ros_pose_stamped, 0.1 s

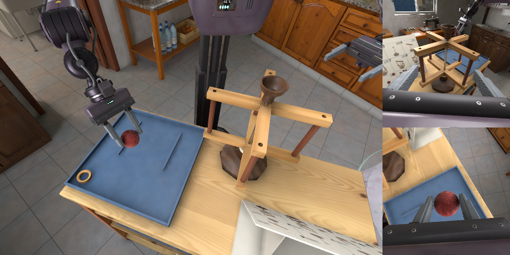R 488 -366 261, 41 34 -85, 64 -77 0, 50. L 376 291 361, 30 -92 -26, -95 -31 0, 110. Base. Camera 830 -241 690, -63 9 -77, 13 99 1
right_pose: {position: {x: 0.4878, y: -0.3656, z: 0.2610}, orientation: {x: -0.903, y: -0.328, z: -0.260, w: 0.094}}
right_gripper: {position: 0.0503}
left_pose: {position: {x: 0.3759, y: 0.2911, z: 0.3611}, orientation: {x: 0.641, y: -0.466, z: 0.493, w: 0.358}}
left_gripper: {position: 0.1100}
base: {forward: 0.0000, left: 0.0000, turn_left: 0.000}

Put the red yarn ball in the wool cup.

right_pose: {position: {x: 0.4910, y: -0.3136, z: 0.2942}, orientation: {x: -0.899, y: -0.338, z: -0.261, w: 0.101}}
right_gripper: {position: 0.0403}
left_pose: {position: {x: 0.3764, y: 0.2914, z: 0.3608}, orientation: {x: 0.641, y: -0.466, z: 0.493, w: 0.358}}
base: {forward: 0.0001, left: -0.0001, turn_left: 0.000}
